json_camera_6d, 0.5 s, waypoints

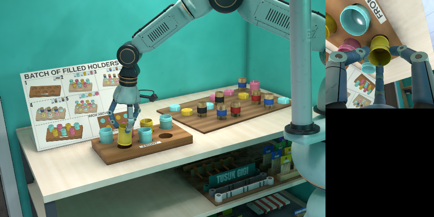R -129 59 1368, -9 93 35, -64 22 -74, 41, tips 0 -29 146, 26 15 146, -23 13 146. Base. Camera 602, -5 -94 -33
{"arm": {"position": [-0.129, 0.059, 1.368], "rotation": [0.766, 0.295, -0.571, -0.636, 0.218, -0.741], "gripper": 0.041, "thumb": [0.000, -0.029, 0.146], "index": [0.026, 0.015, 0.146], "middle": [-0.023, 0.013, 0.146]}, "base": [0.000, 0.000, 0.000]}

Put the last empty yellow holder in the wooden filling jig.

{"arm": {"position": [-0.131, 0.066, 1.370], "rotation": [0.766, 0.302, -0.567, -0.635, 0.221, -0.740], "gripper": 0.026, "thumb": [0.000, -0.019, 0.142], "index": [0.012, 0.007, 0.140], "middle": [-0.010, 0.005, 0.141]}, "base": [0.000, 0.000, 0.000]}
